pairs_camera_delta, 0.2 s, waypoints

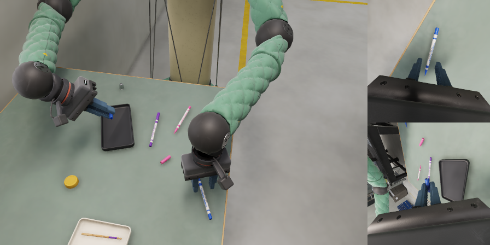R -212 -29 817, 68 33 65, -68 63 38, 9. L 52 165 764, 0 69 72, -98 16 -16, 34. Camera 702, 0 -69 -72

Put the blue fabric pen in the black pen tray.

R: position x=+0 y=+0 z=+0 rotation rx=+0.1 ry=+0.0 rz=+0.0 grip=-9 | L: position x=-1 y=+6 z=+5 rotation rx=+0.0 ry=+0.0 rz=+0.1 grip=-6
